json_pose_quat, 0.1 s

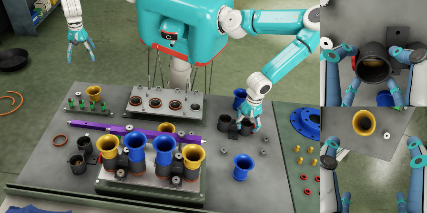R 450 -248 220, 1 0 -100, 2 -100 0, 126, tips 0 -73 123, 72 0 123, 0 72 123, -72 0 123. L 241 489 55, -1 0 -100, 92 -39 -1, 68, tips 0 41 123, 41 0 123, 0 -41 123, -41 0 123. Base. Camera 1107 670 916, -58 -43 -69, -59 80 0
{"right": {"position": [0.450, -0.248, 0.220], "rotation": [0.001, 1.000, 0.009, 0.004], "gripper": 0.126, "thumb": [0.000, -0.073, 0.123], "index": [0.072, 0.000, 0.123], "middle": [0.000, 0.072, 0.123], "ring": [-0.072, 0.000, 0.123]}, "left": {"position": [0.241, 0.489, 0.055], "rotation": [0.004, -0.834, -0.552, 0.004], "gripper": 0.068, "thumb": [0.000, 0.041, 0.123], "index": [0.041, 0.000, 0.123], "middle": [0.000, -0.041, 0.123], "ring": [-0.041, 0.000, 0.123]}, "base": [0.000, 0.000, 0.000]}

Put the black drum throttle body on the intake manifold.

{"left": {"position": [0.241, 0.489, 0.046], "rotation": [0.004, -0.834, -0.552, 0.003], "gripper": 0.060, "thumb": [0.000, 0.036, 0.123], "index": [0.037, 0.000, 0.123], "middle": [0.000, -0.036, 0.123], "ring": [-0.036, 0.000, 0.123]}}
